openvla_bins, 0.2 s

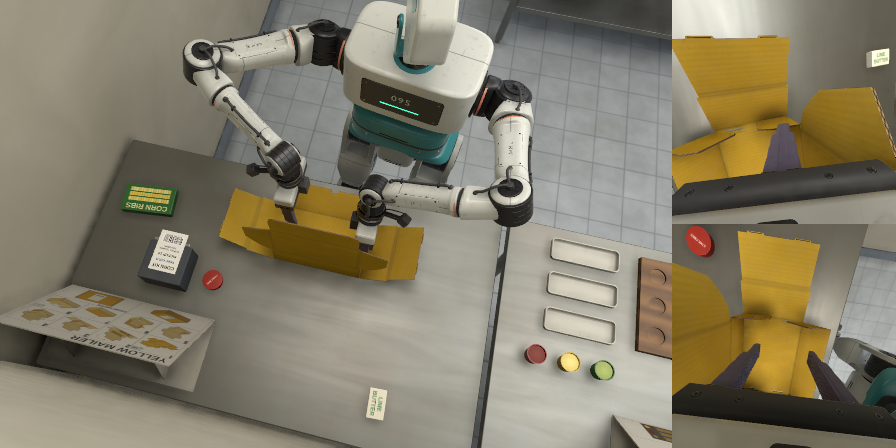R -104 -49 1403, 5 38 93, 24 -90 35, 87. L 71 87 1402, -7 63 77, -21 75 -63, 0. Base. Camera 2272, 0 -35 -93

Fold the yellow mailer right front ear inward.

111 109 132 129 122 130 174 128 128 128 128 128 128 0 128 128 128
